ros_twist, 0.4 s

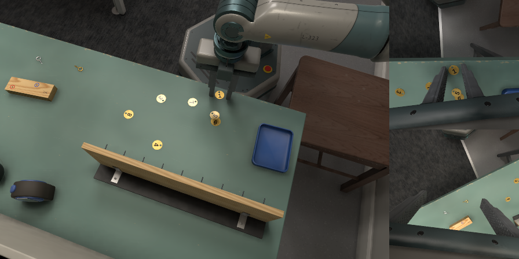R 641 49 221, 0 0 -100, 0 100 0, 128. L 457 410 12, 1 -1 -100, -69 73 -1, 34. Camera 724 662 620, -23 -31 -92, -82 58 1

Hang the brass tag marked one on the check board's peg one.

right_twist: {linear: {x: 0.000, y: 0.000, z: 0.000}, angular: {x: 0.00, y: 0.00, z: 0.00}}
right_gripper: {position: 0.128}
left_twist: {linear: {x: -0.002, y: 0.002, z: -0.002}, angular: {x: 0.00, y: 0.00, z: 0.00}}
left_gripper: {position: 0.022}
